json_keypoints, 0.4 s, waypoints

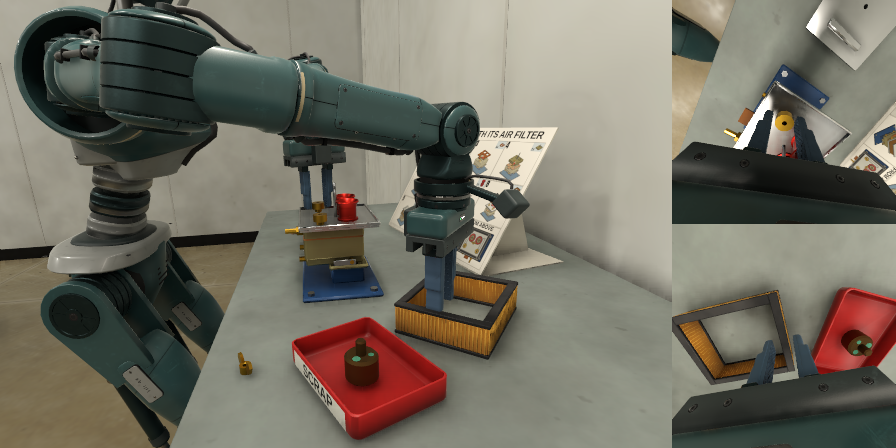R 503 -368 71, -1 1 -100, -64 -77 0, 26. L 358 -68 146, 0 0 -100, 93 36 0, 31. Base. Camera 342 -826 295, 6 97 -25, 100 -8 -5
{"right": {"points": [503.8, -369.5, 191.1, 517.4, -350.6, 71.1, 487.9, -386.3, 71.1]}, "left": {"points": [358.2, -67.7, 266.3, 381.7, -58.8, 146.2, 334.3, -77.0, 146.3]}, "base": [0.0, 0.0, 0.000]}

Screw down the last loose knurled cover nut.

{"left": {"points": [357.9, -67.6, 266.0, 363.3, -43.1, 145.9, 352.1, -92.6, 146.0]}}
